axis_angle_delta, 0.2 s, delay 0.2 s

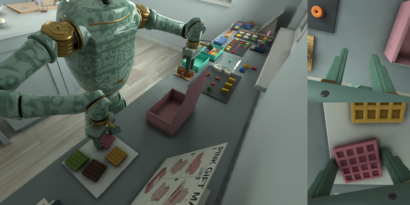R 373 -313 798, 1 1 -100, 22 -98 -1, 72. L 468 220 942, 10 -1 -100, 0 -100 1, 35. Base. Camera 732 -547 1389, -38 63 -67, 81 58 8

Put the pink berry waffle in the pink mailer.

right position: 0.0 0.0 -0.1; rotation: -0.23 0.21 0.95 0.3; gripper: 5.7
left position: 0.0 0.0 0.0
base: 0.0 0.0 0.0
